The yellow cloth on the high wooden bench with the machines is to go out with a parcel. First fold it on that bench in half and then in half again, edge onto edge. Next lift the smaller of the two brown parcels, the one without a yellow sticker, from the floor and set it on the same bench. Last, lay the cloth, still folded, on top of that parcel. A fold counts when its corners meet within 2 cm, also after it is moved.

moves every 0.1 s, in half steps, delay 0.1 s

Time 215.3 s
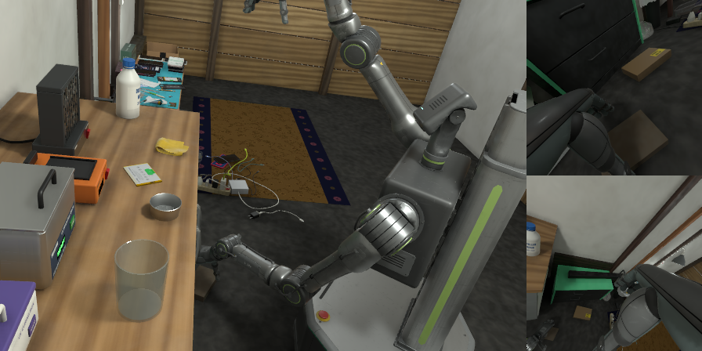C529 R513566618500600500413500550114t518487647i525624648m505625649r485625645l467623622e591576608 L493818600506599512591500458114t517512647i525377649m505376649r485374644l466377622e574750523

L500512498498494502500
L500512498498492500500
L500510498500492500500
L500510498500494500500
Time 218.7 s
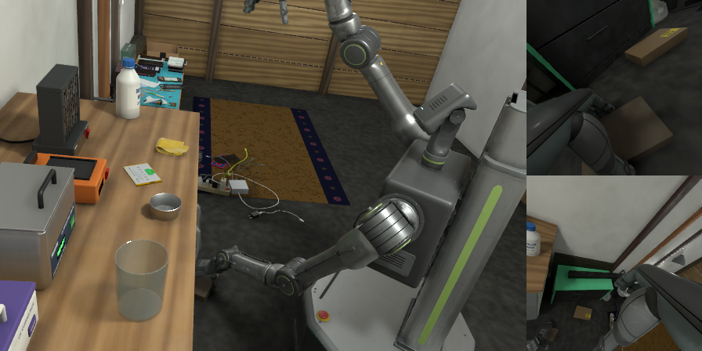C529 R513566618500600500413500550114t518487647i525624648m505625649r485625645l467623622e591576608 L493835599504599512595499468105t518505648i525378649m505387649r485389644l467383626e569746527

Lm500505500r500506500l500503502
Lm500505500l500504502
Lm500505500r500499500l500503501
Lm500505500
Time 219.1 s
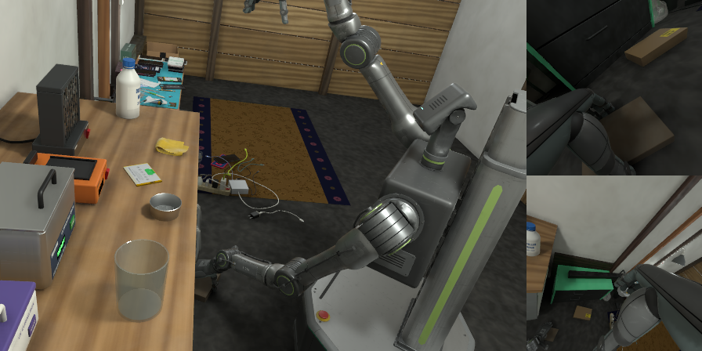C529 R513566618500600500413500550114t518487647i525624648m505625649r485625645l467623622e591576608 L493835599504599512595499468102t518506648i525378649m505393649r485394645l467388628e569746527

Lt500496501i500502501m499500500l500502501
Lt500491501i500505501m500501500
Lt500488502i500506502
Lt500491501m500504500r500501500
Li500502500m500506500
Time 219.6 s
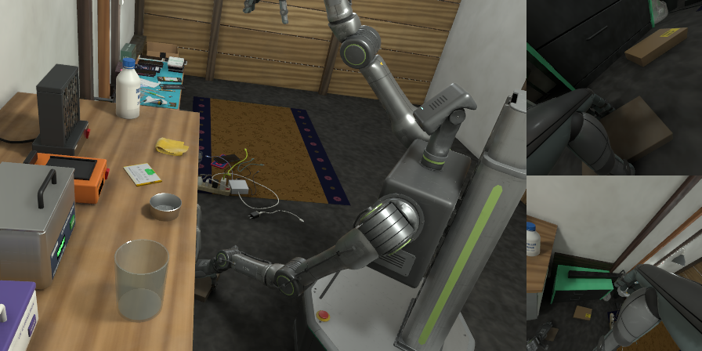C529 R513566618500600500413500550114t518487647i525624648m505625649r485625645l467623622e591576608 L493835599504599512595499468096t518502648i525382650m505392649r485392645l467390629e569746527

hold
Lt499495501
Lt499494501
hold
